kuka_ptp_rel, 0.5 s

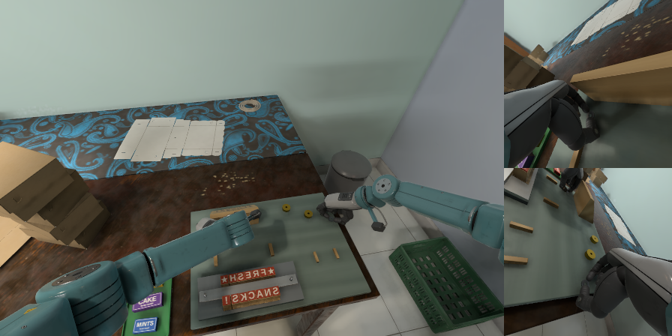R joints 47 50 -73 62 112 -34 -67, 490 -338 759, 0 0 -100, 64 77 0, 5, tips 18 32 107, 18 60 108, 6 44 68. L joints 49 -3 -83 58 12 -89 117, 479 39 758, 0 -1 -100, -67 -74 0, 4, tips 18 -32 106, 18 -60 108, 6 -44 68. Torso joints 363. Base. Camera 129 -14 1421, 69 -12 -72, -18 -98 0

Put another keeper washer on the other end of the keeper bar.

R: PTP_REL {A1 8.16, A2 6.53, A3 -13.10, A4 18.01, A5 -22.61, A6 6.32, A7 36.82}
R: GRIP(0.0)
R: SET_middle({middle_x 0.0, middle_y 0.0, middle_z -2.4})
L: PTP_REL {A1 0.71, A2 7.09, A3 -1.21, A4 17.76, A5 1.00, A6 -8.42, A7 -0.04}
L: GRIP(0.9)
L: SET_thumb({thumb_x -0.3, thumb_y 3.1, thumb_z 1.5})
L: SET_index({index_x 0.0, index_y -2.4, index_z 2.4})
L: SET_middle({middle_x 0.0, middle_y -1.1, middle_z -2.4})
